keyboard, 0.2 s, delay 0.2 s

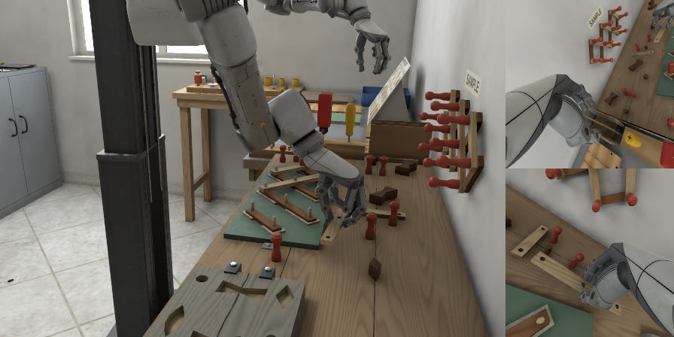R 174 389 832, 1 100 0, 92 0 -40, 18, tips 15 32 134, 26 65 136, 7 65 136, -11 44 64. L 359 167 1428, 0 100 0, -60 0 80, 46, tips 13 -20 134, 26 -82 135, 6 -81 135, -11 -43 71. Camera 1275, 0 33 95, 100 0 0

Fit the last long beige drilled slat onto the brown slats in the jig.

R> a29 r5 w40 e12 x15 L> x1
